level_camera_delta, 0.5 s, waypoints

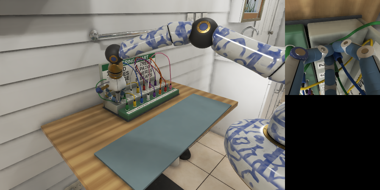R -130 378 775, -9 94 34, -27 -35 90, 2, tips 0 -5 142, 10 2 144, -12 0 146. Base. Camera 446, -1 42 91, 100 1 0

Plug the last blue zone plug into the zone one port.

R500493503500500500537t500472505i510510502m492513501 B500500499
